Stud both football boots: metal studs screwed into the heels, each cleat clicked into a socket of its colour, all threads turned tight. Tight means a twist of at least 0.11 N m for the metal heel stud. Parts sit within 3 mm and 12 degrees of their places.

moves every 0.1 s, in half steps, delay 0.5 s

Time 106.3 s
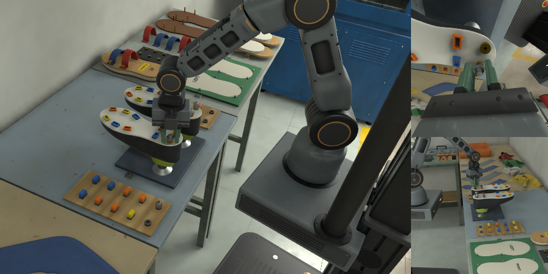C540 R492669446500600500599500514024e557565439

hold
hold
hold
R500500500500502500500
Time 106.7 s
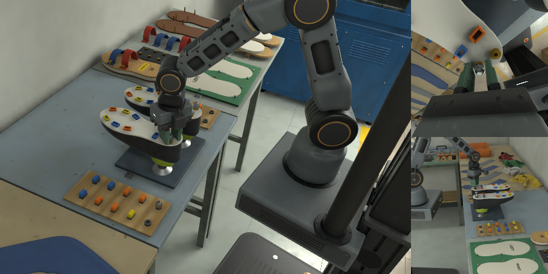C540 R492669446500600500583500555024e557565439

R500500500500518500500
R500500500500536500500
R500500500500556500500
R500500500500576500500
R500500500502594500500
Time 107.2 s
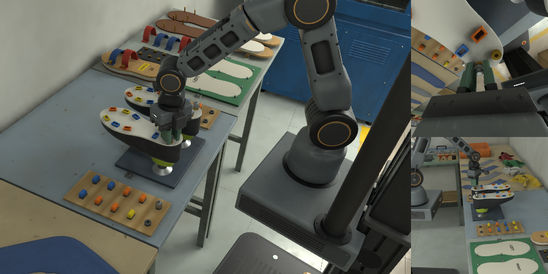C540 R492669446500600500580500560017e557565439

R500500500502604500500
R500500500502610500500
R500500500502612500500
R500500500502612500500
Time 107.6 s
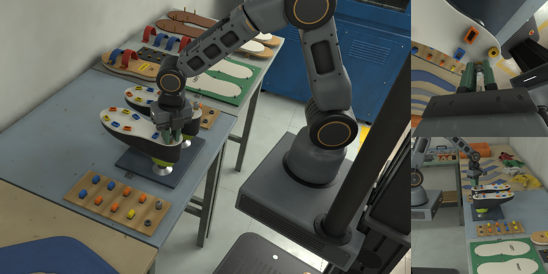C540 R492669446500600500590500543017e557565439

R500500500502612500500
R500500500502612500500
R500500500502612500500
R500500500502612500500
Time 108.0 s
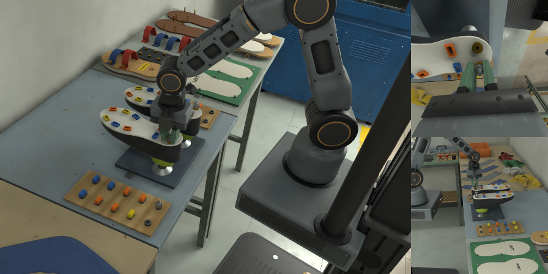C540 R492669446500600500596500471017e557565439

R500500500502612500500
R500500500502610500500
R500500500502610500500
R500500500502612500500
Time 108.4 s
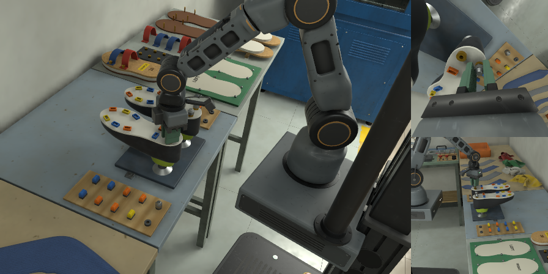C540 R492669446500600500540500408017e557565439

R500500500502612500500
R500500500502612500500
R500500500502612500500
R500500500502612500500
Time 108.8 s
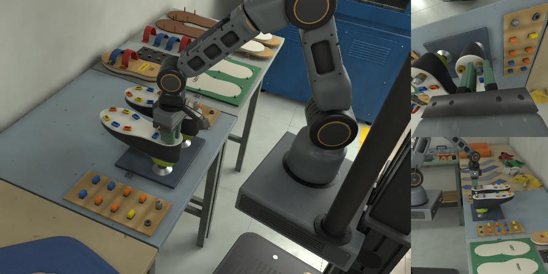C540 R492669446500600500457500410017e557565439

R500500500502612500500
R500500500502612500500
R500500500502610500500
R500500500502598500500
